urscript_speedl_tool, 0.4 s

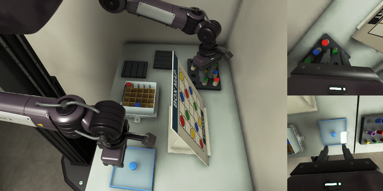R -94 566 203, -1 100 0, -11 0 -99, 46. L 233 651 566, 11 98 -17, -84 0 -54, 32. Base. Camera 708, -4 80 59, 100 5 0

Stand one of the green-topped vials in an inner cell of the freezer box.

speedl(in_tool([0.000, 0.000, 0.000, 0.00, 0.00, 0.00]), a=5) # right
rq_move(149) # right
speedl(in_tool([-0.001, 0.000, 0.005, 0.00, 0.00, 0.00]), a=5) # left
rq_move(219) # left
set_base([0.000, 0.000, 0.000])
